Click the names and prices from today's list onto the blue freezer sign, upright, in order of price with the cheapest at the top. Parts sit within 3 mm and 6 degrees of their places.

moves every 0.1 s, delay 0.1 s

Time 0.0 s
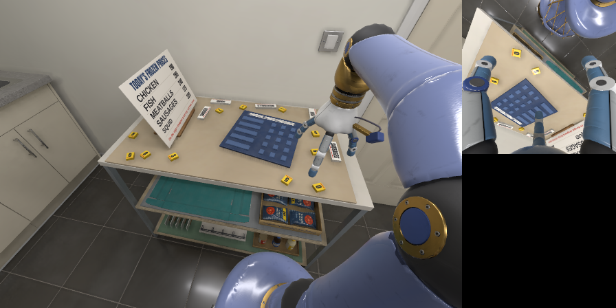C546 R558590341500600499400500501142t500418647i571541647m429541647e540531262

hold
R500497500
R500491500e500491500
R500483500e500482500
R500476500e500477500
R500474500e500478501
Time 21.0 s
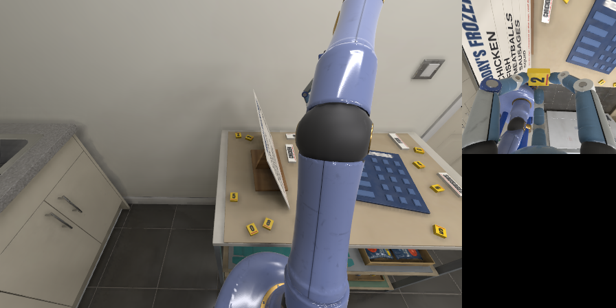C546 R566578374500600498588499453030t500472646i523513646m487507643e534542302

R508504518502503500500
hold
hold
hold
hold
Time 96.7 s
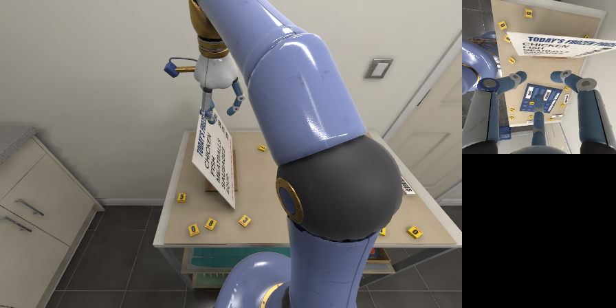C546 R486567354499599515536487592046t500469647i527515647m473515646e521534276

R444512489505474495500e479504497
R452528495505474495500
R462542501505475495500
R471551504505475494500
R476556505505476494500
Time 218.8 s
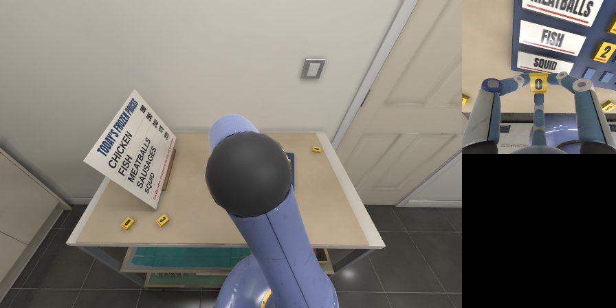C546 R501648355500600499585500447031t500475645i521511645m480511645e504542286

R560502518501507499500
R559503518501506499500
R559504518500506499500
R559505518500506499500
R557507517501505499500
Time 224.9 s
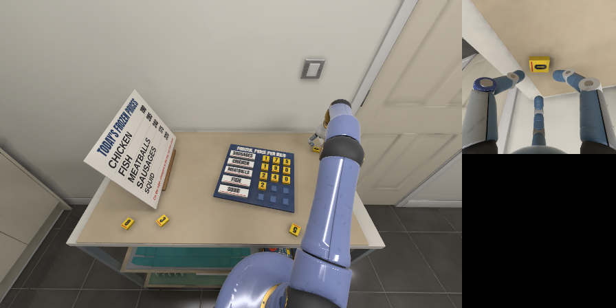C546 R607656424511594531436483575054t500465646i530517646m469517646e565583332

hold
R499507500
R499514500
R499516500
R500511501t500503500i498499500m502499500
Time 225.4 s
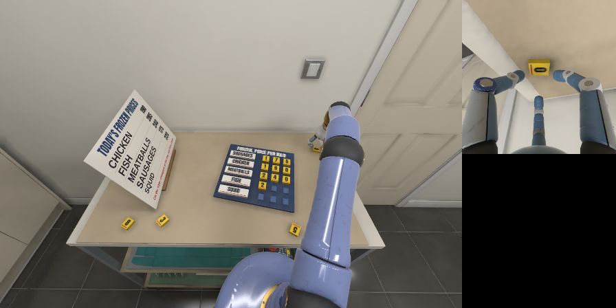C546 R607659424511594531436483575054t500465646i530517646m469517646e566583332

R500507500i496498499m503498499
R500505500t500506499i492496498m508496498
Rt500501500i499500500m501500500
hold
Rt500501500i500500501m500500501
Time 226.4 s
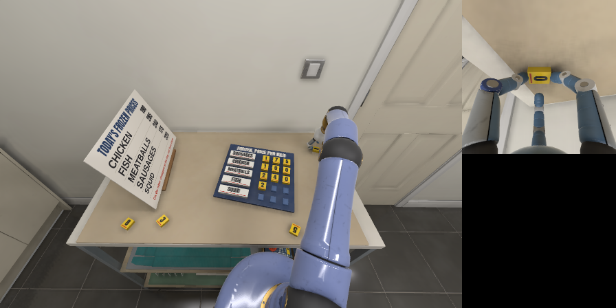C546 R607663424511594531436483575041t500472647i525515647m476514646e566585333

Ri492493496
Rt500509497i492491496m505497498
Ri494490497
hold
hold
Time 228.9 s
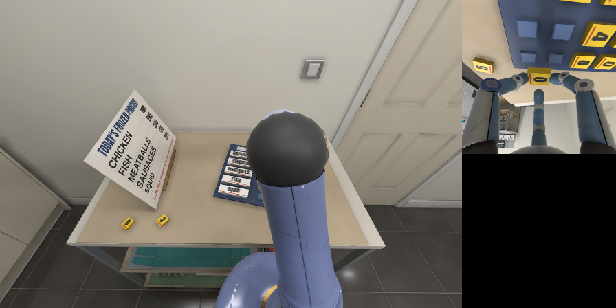C546 R556651349534594494561483577030t500473646i523514646m486508642e514541293

R497507496e493504503
R499504499499501500500
hold
hold
hold
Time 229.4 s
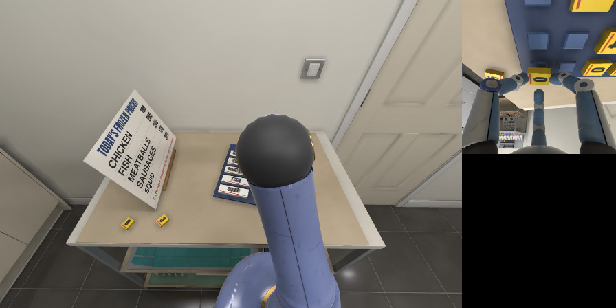C546 R554655346533594491566484574030t500473646i523514646m486508642e512542294

R500504500500498500500
R500508500499497501500
R500509500
R500508500
R500506500i494488496
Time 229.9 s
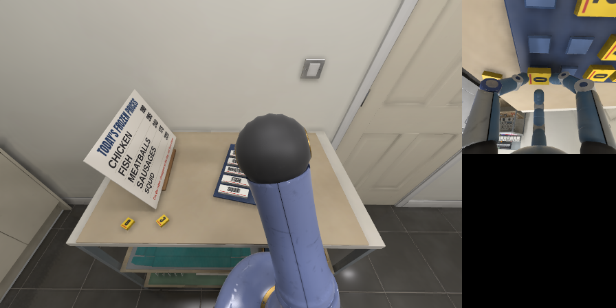C546 R554658346533594491564485575030t500473646i523514646m486508642e511543296

R500505500
R500504500
R500504500
R500504500
R500504500
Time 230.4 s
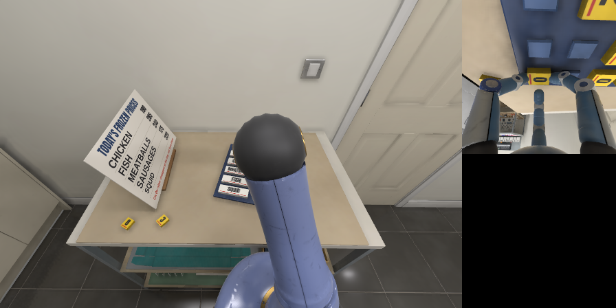C546 R554660346533594491564485575031t500473646i523513646m486508642e511544298

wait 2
R501501500
R501500500t500506498i494493498
Rt500502499i498497499
Rt500499500i501500500
Ri501500500m499501500
Rt500499500i502501500m498501500
Rt500498500i502501500m497502500
hold
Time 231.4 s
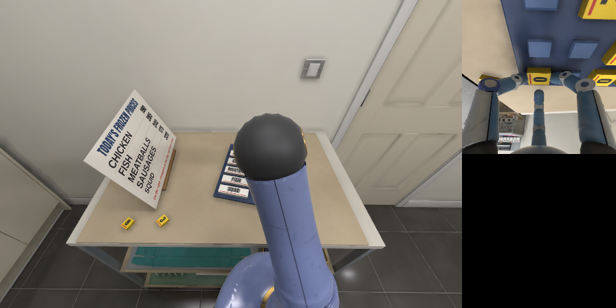C546 R554660346532594491564485575033t500471646i524515646m486508642e511544297

Rt500498500
R500499500i502501500
R500492500t500498500
R498485500500499500500m496502501
R488481498499495501500t500500501i501500501m492504503
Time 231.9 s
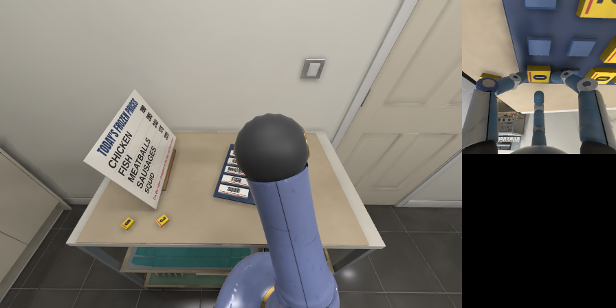C546 R554658345533594491564485576038t500469646i526516646m483510642e511543296

R475480496497490502500t500500501m491505504
R459483493495483504500m493504503
R446487492494478506500t500499500
R441491491493475506500m498501501
R440493490492472507500
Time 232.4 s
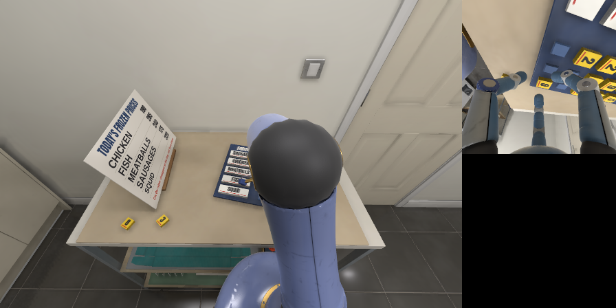C546 R534649343528596493541494591047t500468647i527516647m474515646e514538285

R439495490492469508500
R439496490493468508500m499501500
R439498490494467508500
R439499491494466508500
R439500491494465508500
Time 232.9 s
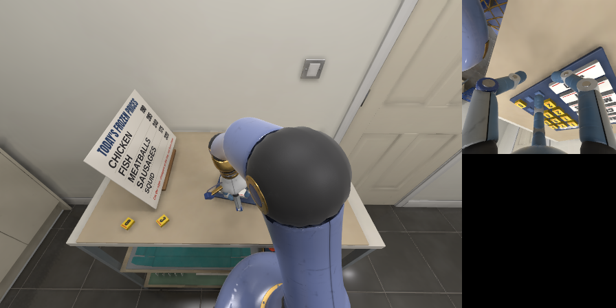C546 R503647338520598495485508599048t500468646i527516647m472516646e514536280

R439501491495465508500
R439503490496465508500e483506501
R439504491497466507500
R438505491498467507500
R440506491499468507500
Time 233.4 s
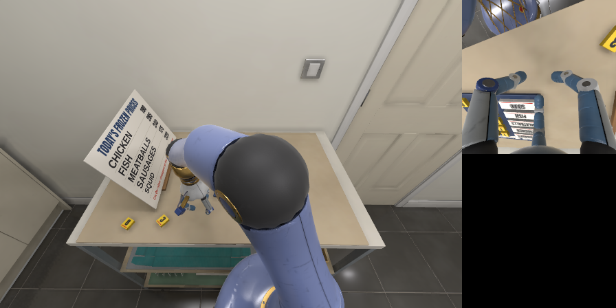C546 R471648334510599497429509570048t500468646i527516647m472516646e506539281

R440508491499470506500
R442510492500473505500
R449514493500478505500
R460515495500483504500
R475513497500489503500
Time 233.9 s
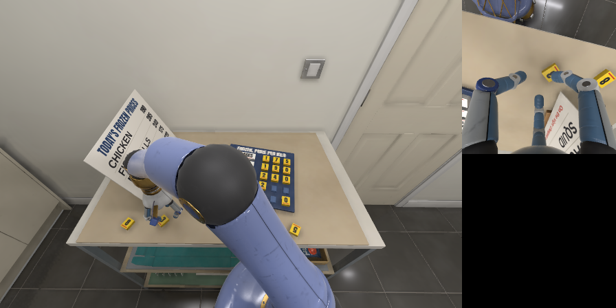C546 R441653329503600499404503529048t500468646i527516647m472516646e494547285

R487511499500494502500
R496507500
R499503500
R500501500
hold
hold
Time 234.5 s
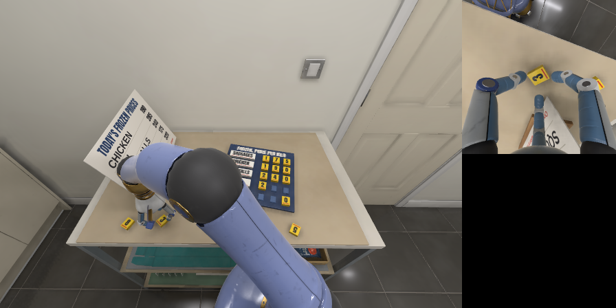C546 R436657329501600499402501521048t500468646i527516647m472516646e490550287

R501507499
R501514498
R500515499500499501500
R500511499t500502500i498498500m502499500
R500507500i496498499m503498499
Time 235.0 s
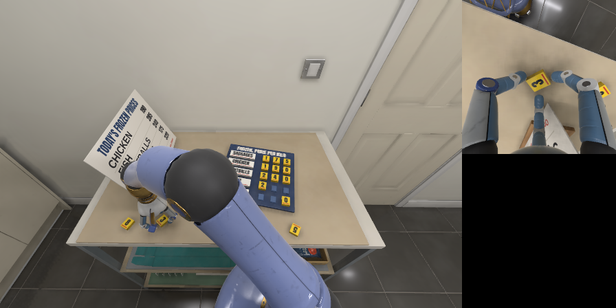C546 R436662329500600499402500520048t500468646i527516647m472516646e488551288

R500505500t500506499i492495498m508495498
Rt500501500i499500500m500499500
Rt500503499i496498499m503498499
Rt500501501i500500501m500500501
Rt500507501i495497501m506497501
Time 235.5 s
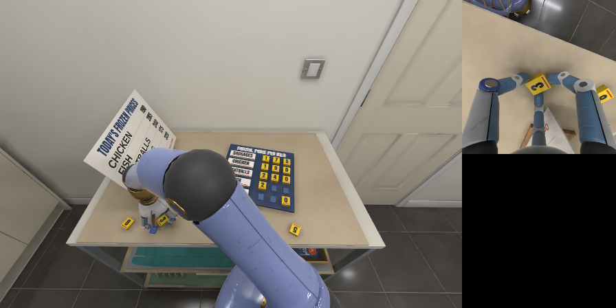C546 R436664328500600499402500520038t500472646i522513646m477513645e488552289

Rt500510501i498498501m508496501
Rt500502500i496498500m504498500
Rt500502498i496498498m503498498
Rt500505497i492495496m506495496
Rt500510495i489493494m510493494
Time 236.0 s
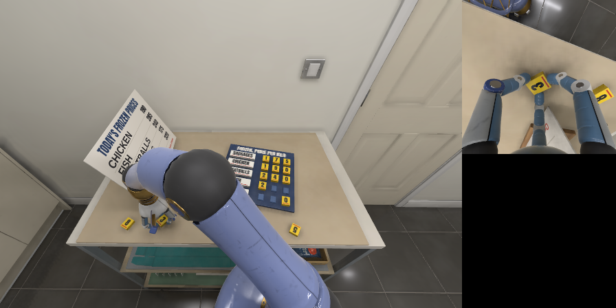C546 R436664328500600499402500520032t500475647i520512647m479513647e488552289

Rt500510496i490494495
hold
Rt500508497
Rm510493496
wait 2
R500492500
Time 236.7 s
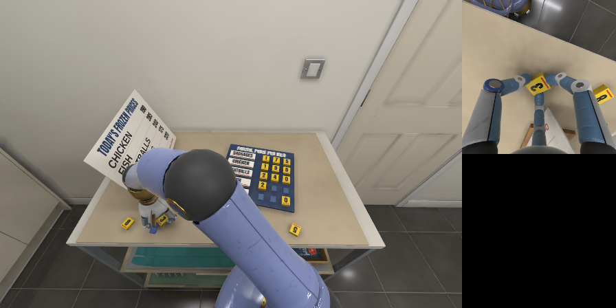C546 R436664328500600499402500520030t500476646i519511646m480512646e488552289

R502484500
R511478502500499500500
R523475506500497499500e519484492
R540477511500494499500e527481493
R552481513500492500500i491496497m509492496
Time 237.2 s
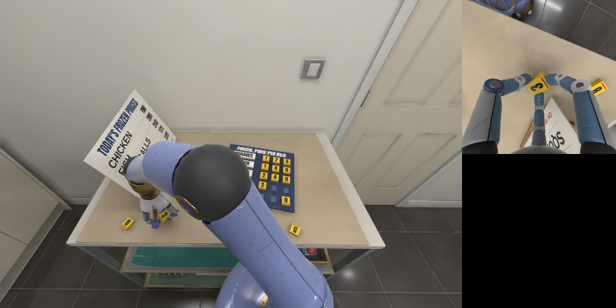C546 R441656330500600499402500518030t500476646i519511646m480512646e493548287

R558486515500491500500
R560490516500491499500
R561493516500490499500
R562495516500490499500
R563496516500489499500
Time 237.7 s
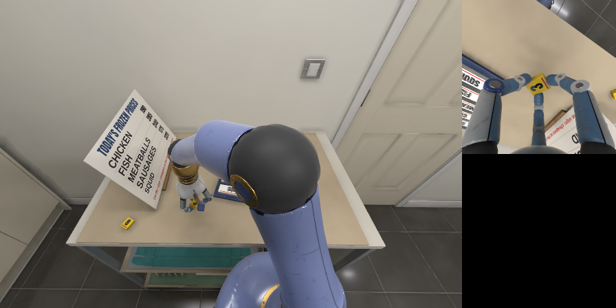C546 R470649337499600500400499502030t500476646i518512646m479512646e511538285

R562498517500489499500i492494496m511493495
R562500517500490499500
R561502516500490499500
R561505516500491499500
R560508516500491499500
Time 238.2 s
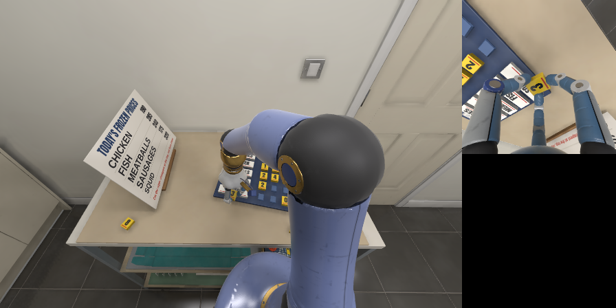C546 R503648345499600500401499483030t500476646i518511646m479512646e524535284

R552512513500493499500
R541514510500495499500e503504514
R525513506500497499500
R512510503
R504506501
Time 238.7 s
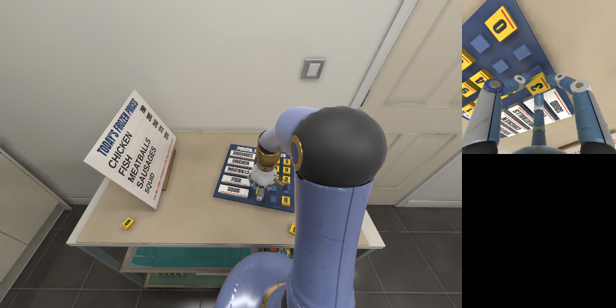C546 R527654351499600499404499472030t500476646i518511646m479512646e528537291

R501503501501500499500
hold
hold
hold
R499505499500499500500
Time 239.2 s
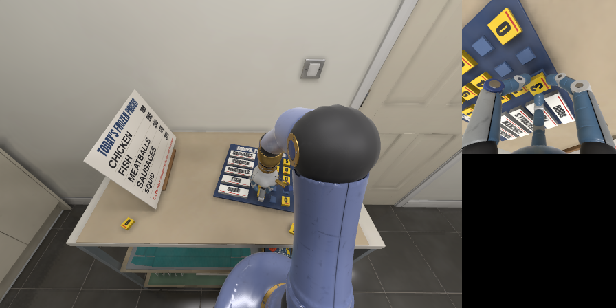C546 R528656352500600500404500471030t500476646i518511646m479512646e527538292

R499509498501499499500
R500509498m510492495
R500507499
R500506500
R500506500
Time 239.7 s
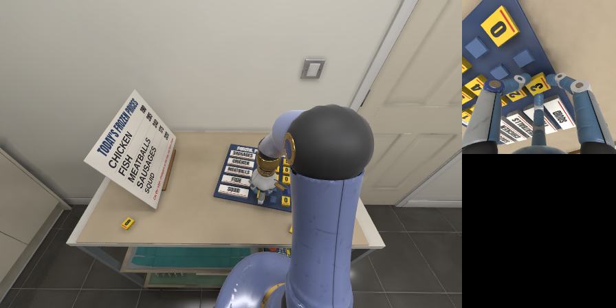C546 R528659351501600500404501470030t500476646i518511646m479512646e527538294

R500505500
R500504501
R500504501
R500504501
R500504501i493495497
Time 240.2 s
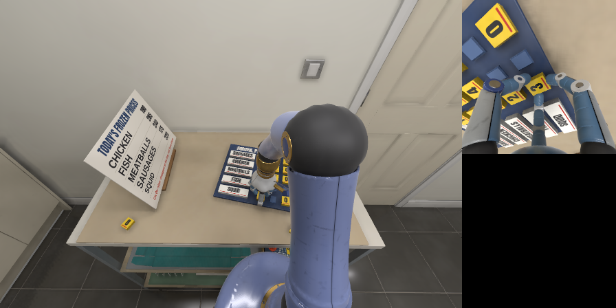C546 R528661351501600500404501470030t500476646i518511646m480511646e526539295

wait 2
R500502501
R500501501t500506498i494496498m507494497
Rt500502499i498499499m503498499
Rt500499500i500501500m499500500
Rt500499500i501501500m499501500
Rt500498500i501501500m498501500
Ri501501500
R500500500i501501500
R500493500i501501500
R500484500t500497500i503502500m497501500
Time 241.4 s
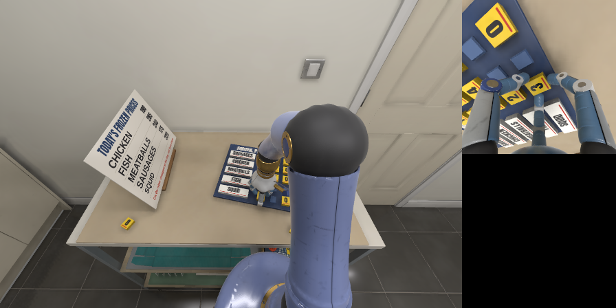C546 R528661351501600500404501470035t500473646i521512645m478513646e526539295

R500473500500502501500t500492500i509505500m493504500
R501465502500505501500i509505501m493504501
R502455504500508500500
R502447507500511500500
R503444511499513500500
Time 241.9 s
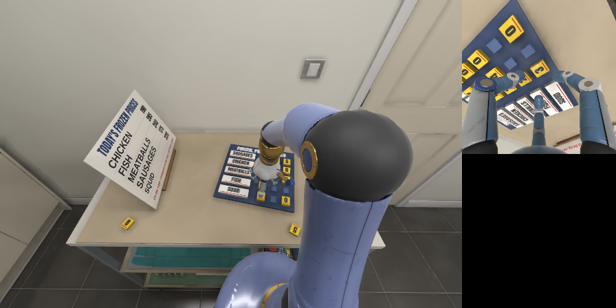C546 R528643352500600501402500479053t500465646i529517646m471517647e529535285

R504445516499514500500m499501500
R506447521499514500500
R507448524499515500500
R507451527500515500500
R508452530500516500500
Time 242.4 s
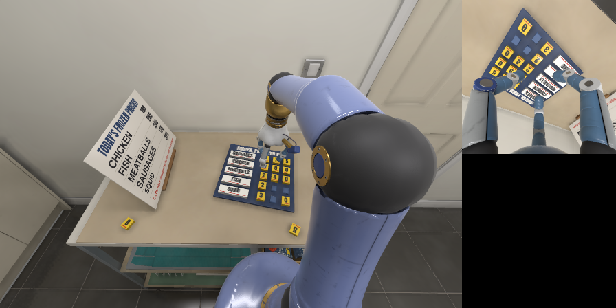C546 R530615363500600500400500505054t500465646i530518646m470518647e531534282

R508453532500515500500
R508454532500514501500
R508453531500513500500
R507454529500512500500
R505462523500509500500
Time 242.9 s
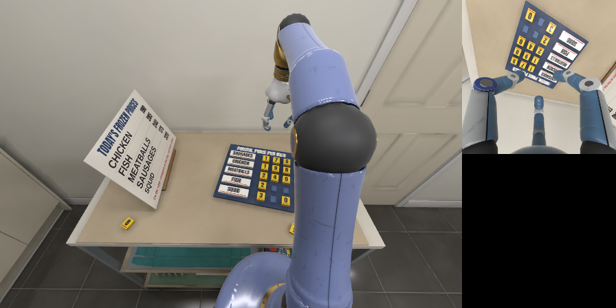C546 R535589379500600500405500530054t500465646i530518646m469518647e529539296

R504473515500506500500
R503485508
hold
R500500501
hold
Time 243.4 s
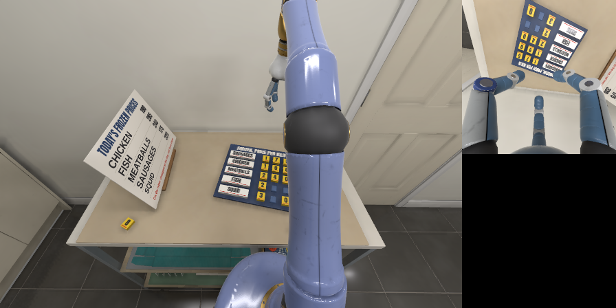C546 R536579385500600500407500537054t500465646i530518646m469518647e530547309

hold
B500502500
B500506500
B500511500
B500516500
B500521500
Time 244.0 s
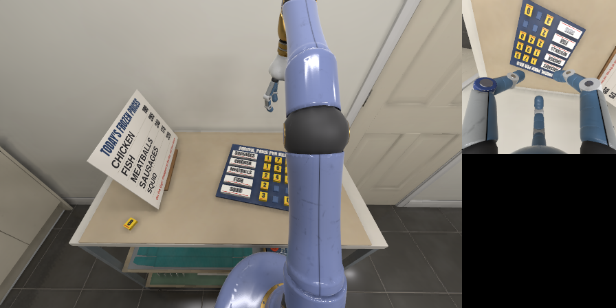C546 R536579385500600500407500537054t500465646i530518646m469518647e531547309

B500526500
B500530500
B500534500
B500538500
B500542500
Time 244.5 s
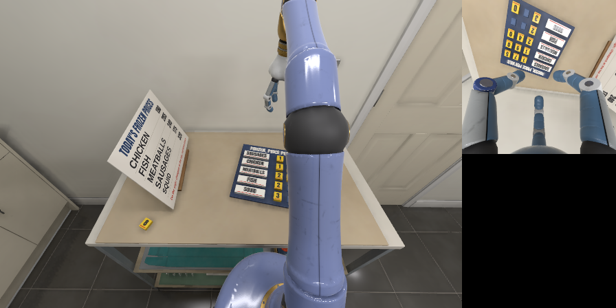C546 R536579385500600500407500537054t500465646i530518646m469518647e532547309

B500545500
B500548499
B500550500
B500553500
B500556500
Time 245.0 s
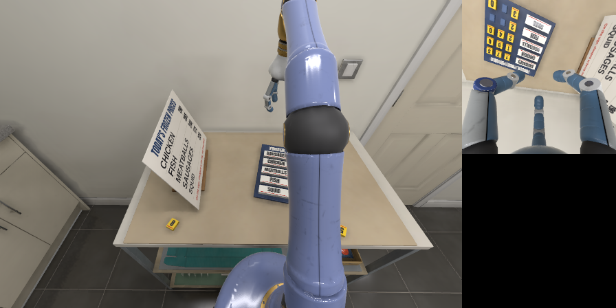C546 R536579385500600500407500537054t500465646i530518646m469518647e533547309

B500557500
B500558500
B500558499
B500560499
B500559500
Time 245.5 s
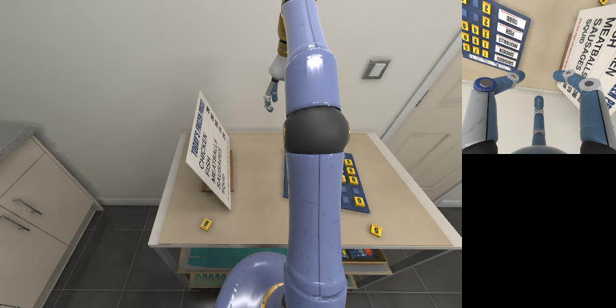C546 R536579385500600500407500537054t500465646i530518646m469518647e534547309

B500559500
B500557500
B500557500
B500555500
B500553500
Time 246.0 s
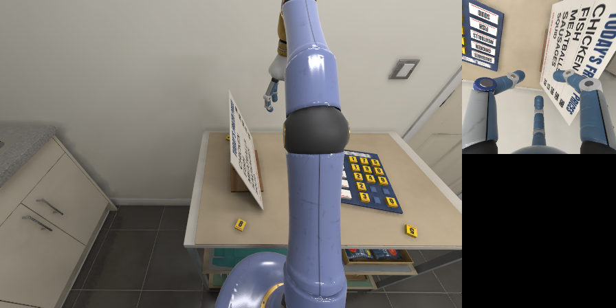C546 R536579385500600500407500537054t500465646i530518646m469518647e534547309

B500550500
B500547500
B500545500
B500541500
B500537500
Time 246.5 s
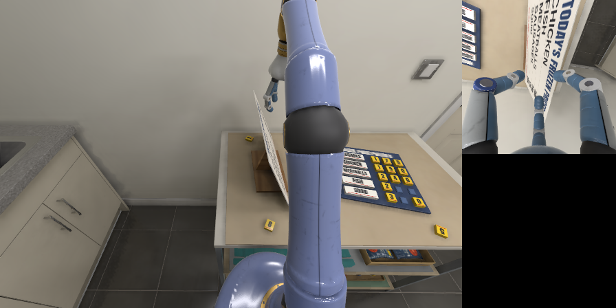C546 R536579385500600500407500537054t500465646i530518646m469518647e533547309

B500533500
B500530500
B500525500
B500520500
B500515500
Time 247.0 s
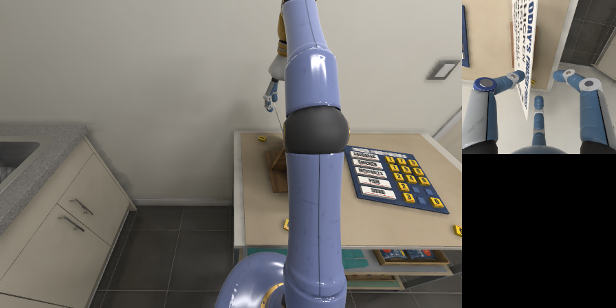C546 R536579385501600500407500537054t500465646i530518646m469518647e532547309

B500511500
hold
hold
hold
hold
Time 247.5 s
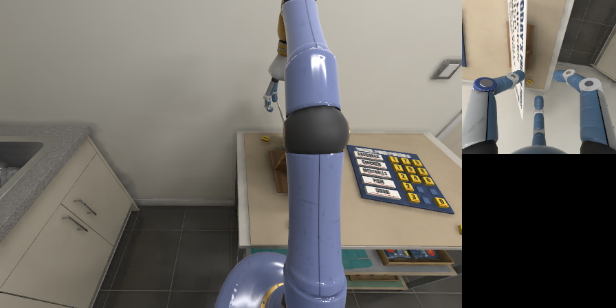C546 R536579385500600500407500537054t500465646i530518646m469518647e530547309

hold
hold
R489508509503503499500
R476517518506507497500
R465524524510512495500
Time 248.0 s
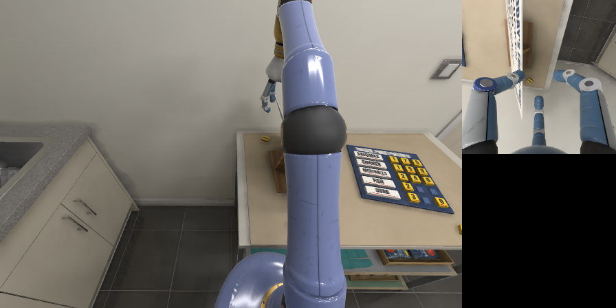C546 R533582387502600503408500540054t500465646i530518646m469518647e529547309

R460527527514516494500
R458529530517519495500
R460530533519520495500
R469529539521519496500
R481528545522519497500
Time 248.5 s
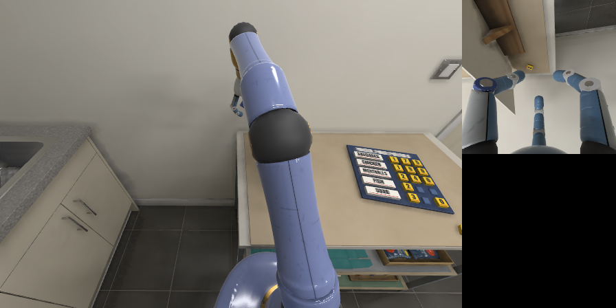C546 R514597403517595526425495566054t500465646i530518646m469518647e517548307

R499526549521518499500
R514525550520515499500
R526526546516511500500
R534529541512508500500
R539533535
